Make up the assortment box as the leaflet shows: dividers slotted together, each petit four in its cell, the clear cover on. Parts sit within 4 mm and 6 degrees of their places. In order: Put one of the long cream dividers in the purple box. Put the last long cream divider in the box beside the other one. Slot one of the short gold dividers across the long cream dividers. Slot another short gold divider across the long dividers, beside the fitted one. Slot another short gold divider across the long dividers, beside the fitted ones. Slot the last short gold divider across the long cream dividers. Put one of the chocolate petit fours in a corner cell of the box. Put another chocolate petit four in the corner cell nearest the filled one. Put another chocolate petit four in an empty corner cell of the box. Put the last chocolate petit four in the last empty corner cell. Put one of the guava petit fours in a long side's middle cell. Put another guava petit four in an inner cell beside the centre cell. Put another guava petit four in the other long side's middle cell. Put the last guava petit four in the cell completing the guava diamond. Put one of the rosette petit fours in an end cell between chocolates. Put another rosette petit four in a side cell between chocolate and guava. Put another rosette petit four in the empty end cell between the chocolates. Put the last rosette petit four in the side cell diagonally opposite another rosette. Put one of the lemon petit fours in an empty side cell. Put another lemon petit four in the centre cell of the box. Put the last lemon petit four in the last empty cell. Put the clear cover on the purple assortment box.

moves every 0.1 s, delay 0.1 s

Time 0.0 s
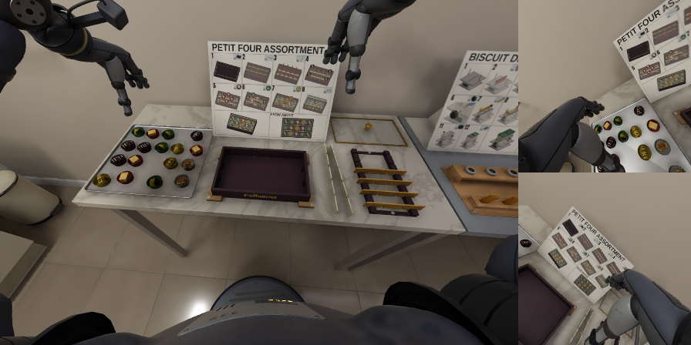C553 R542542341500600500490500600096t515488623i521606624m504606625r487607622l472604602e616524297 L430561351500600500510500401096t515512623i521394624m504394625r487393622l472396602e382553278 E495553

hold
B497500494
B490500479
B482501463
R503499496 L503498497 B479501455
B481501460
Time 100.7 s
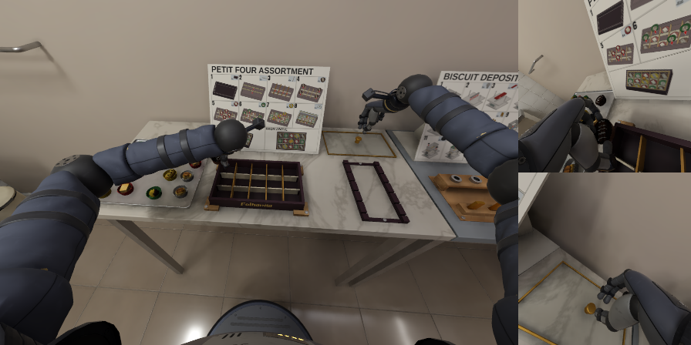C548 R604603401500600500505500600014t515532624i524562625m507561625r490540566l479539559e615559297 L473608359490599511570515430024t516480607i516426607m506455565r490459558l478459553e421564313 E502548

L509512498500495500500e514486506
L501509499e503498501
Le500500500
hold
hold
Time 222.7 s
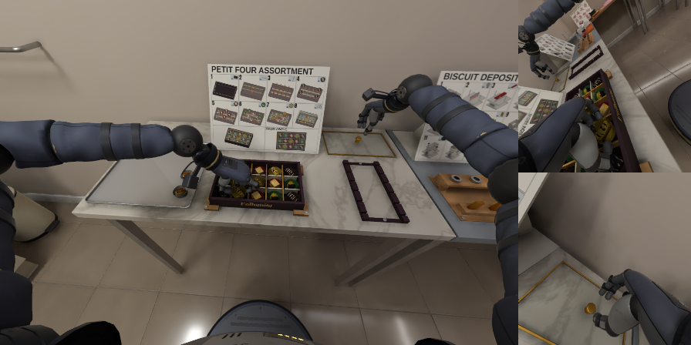C548 R604603401500600500505500600034t515522624i524572626m506571625r490540566l479539559e615559297 L489615331500600500400500490026t516481607i517425608m506455564r490458558l478459552e395546299 E502548

Lt499502500
L500498500t500501500i500499500m500500502r500500501l500500501
L500490500m500501505r500501504l500500503
L498481500500499500500m500500506r500501504l500500503
L488473503500494500500m500500506r500500504l501502504
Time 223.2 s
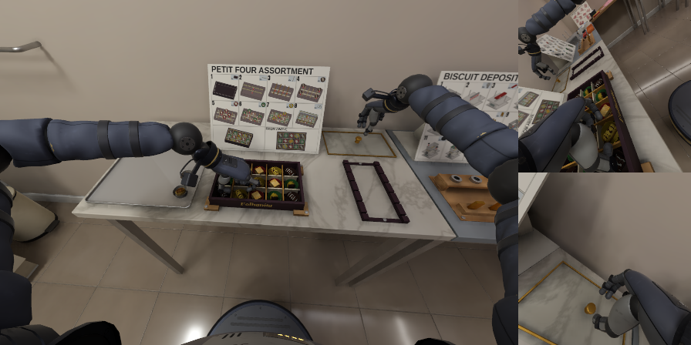C548 R604603401500600500505500600036t515521624i524572626m506572625r490540566l479539559e615559297 L488611331500600500400500490028t516483607i517423608m506456569r490459561l478459555e395544298 E502548

L475471507500489500500i499500500m500500505r500499503e480485479
L465477509500485500500r500500502l501501503e477488474
L459486510500482500500r500500502e474495470
L457491512500480500500e475499469
L457492513500481500500r500501501l500500501e478500470
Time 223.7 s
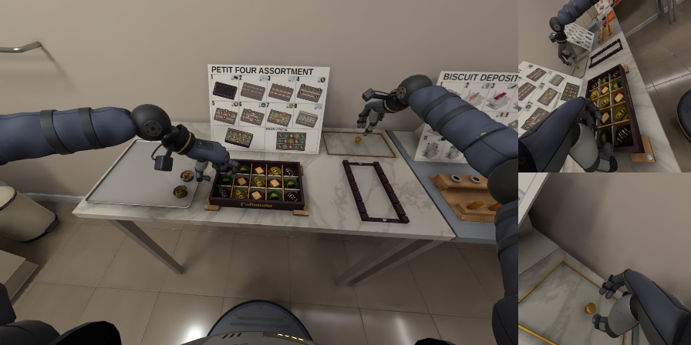C548 R604603401500600500505500600036t515521624i524572626m506572625r490540566l479539559e615559297 L470601336501600501407501462028t516483607i516423608m506456574r490459565l479461559e383540284 E502548

L458492512500481500500
L458491512500481501500r500501501
L457492512500481501500
R500501500 L457492512500481500500
R499508500 L457491512500480500500
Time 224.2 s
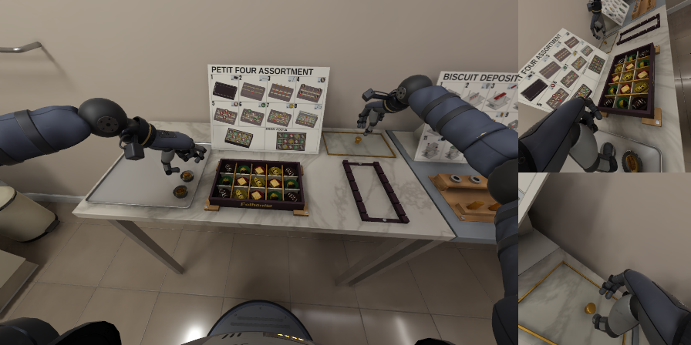C548 R604604401500600500505500600036t515521624i524572626m506572625r490540566l479539559e615559297 L447597342501600501426501433028t516483607i516423608m506456574r490460566l478461560e374543269 E502548

R499515501 L458491512500481501500
R499521501 L460492512500482501500
R500524501 L464493511500483500500e495502486
R500522500 L473494508500487500500e497499490
R500517500 L482496505500492501500
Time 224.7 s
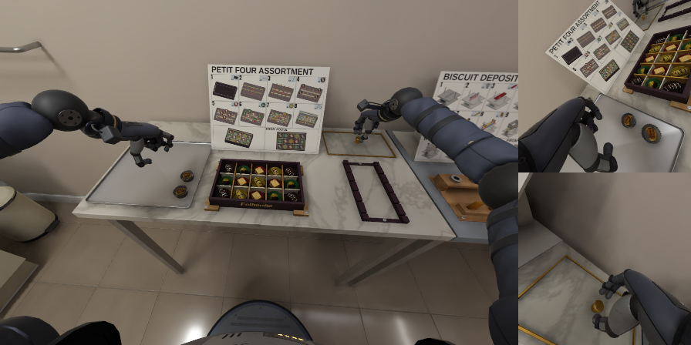C548 R604613401500600500505500600036t515521624i524572626m506572625r490540566l479539559e614563297 L429593347501600501449501414028t516483607i516423608m506456574r490460566l478461560e371545261 E502548

R500509500 L491498502
R500503500
L500500500500500500500
hold
Rt500504500i500495500m500496500
Rt500505500m500495500
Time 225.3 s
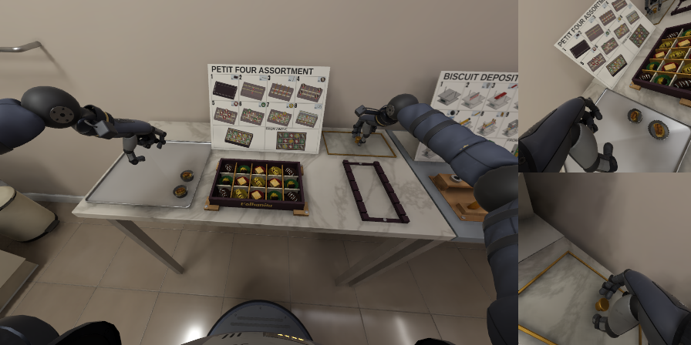C548 R603616401500600500505500600036t515521624i524572626m506572625r490540566l479539559e614565297 L425592348500600500453500412028t516483607i516423608m506456574r490460566l478461560e371544259 E502548

Ri500494500m500495500
Rt500504500i500494500m500495500
Rt500503500i500494500m500495500
Rt500503500i500494500m500495500
Rt499504500i500494500m500495500
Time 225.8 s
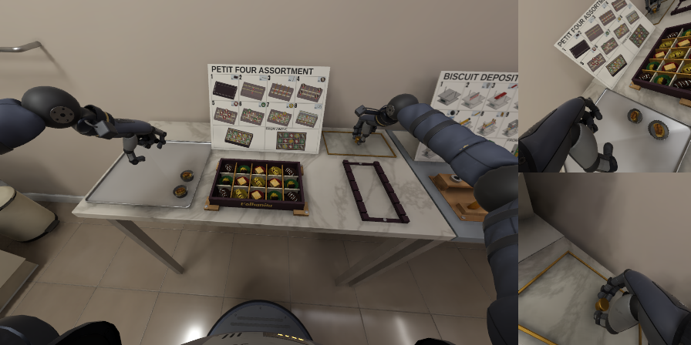C548 R603616401500600500505500600019t516528624i524562626m506563625r490540566l479539559e614565297 L425592348500600500453500412028t516483607i516423608m506456574r490460566l478461560e371544259 E502548

Rt499504500i500494500m500495500
Rt500499500i500494500m500495500
Ri500499499m500495500
Rm500495500
Rm500497500
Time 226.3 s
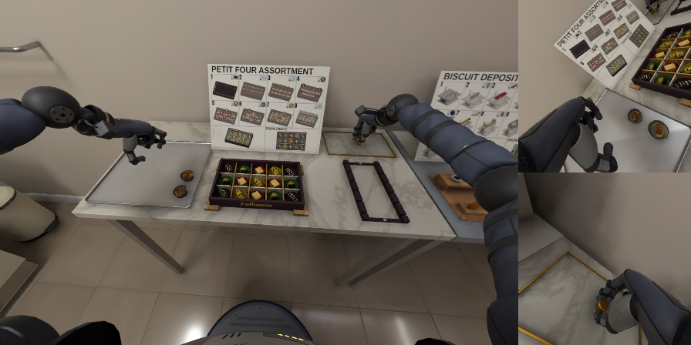C548 R603616401500600500505500600014t515528624i524557625m506556626r490540566l479539559e614565297 L425592348500600500453500412028t516483607i516423608m506456574r490460566l478461560e371544259 E502548

Rt500509498i499494499m500498498r500500499
Rt501517496i498490498m500495497r500500497l500500498
Rt502521494i498489497m500492496l501500497
Rt501515496i498492497m500494497r500500497
Ri498492497r500500497l501501497
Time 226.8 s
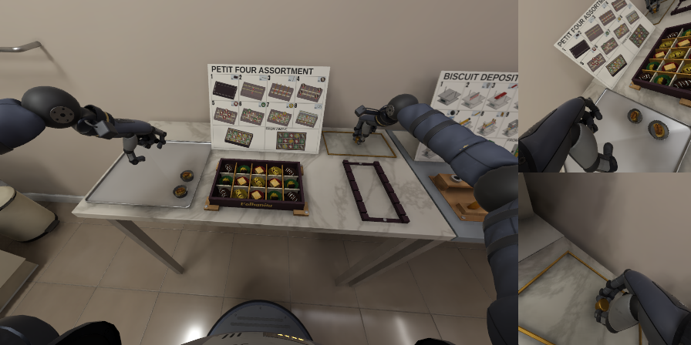C548 R603616401500600501505499600010t515530624i524555626m507556625r490540563l479539557e614565297 L425592348500600500453500412028t516483607i516423608m506456574r490460566l478461560e371544259 E502548

Rr500500497
R500498499499500500500r500500497l500500498
R500490499m499494497r500500497l500500498
R499479498
R499468489t502515496i498491497m499493497r500501498l500501498
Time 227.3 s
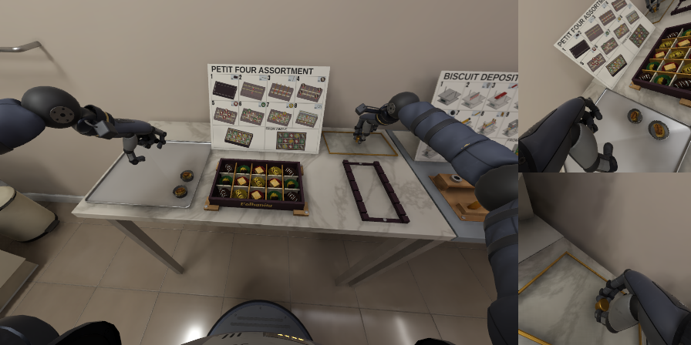C548 R603614401500600500505500600010t515530624i524555626m506556625r490540559l479540553e614564297 L425592348500600500453500412028t516483607i516423608m506456574r490460566l478461560e370544259 E502548

R498464476
R498474460t503517495i497490496m500492496
R497488449t503519493i497489495m500491495r499501499l500501499e535494460
R497497444t503520493i497488495e534496454
R496498444r500501499e529496455
